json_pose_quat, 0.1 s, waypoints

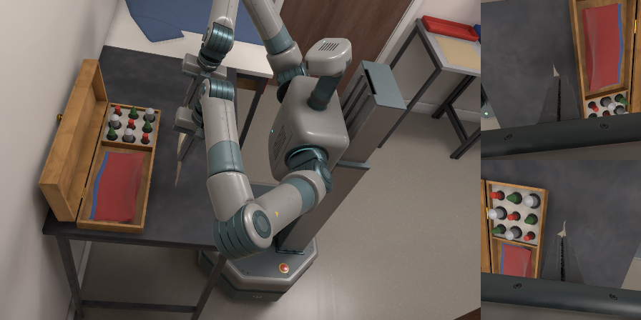R 454 -19 176, 20 -1 -98, -98 0 -20, 2. L 457 208 176, 20 0 -98, 98 -1 20, 2. Base. Camera 510 915 1054, -19 -62 -76, -97 2 23
{"right": {"position": [0.454, -0.019, 0.176], "rotation": [0.068, -0.704, 0.703, -0.075], "gripper": 0.002}, "left": {"position": [0.457, 0.208, 0.176], "rotation": [0.071, 0.707, 0.700, 0.071], "gripper": 0.002}, "base": [0.000, 0.000, 0.000]}

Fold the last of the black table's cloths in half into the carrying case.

{"right": {"position": [0.458, 0.016, 0.177], "rotation": [0.063, -0.706, 0.702, -0.066]}, "left": {"position": [0.461, 0.243, 0.177], "rotation": [0.065, 0.707, 0.701, 0.068], "gripper": 0.001}}
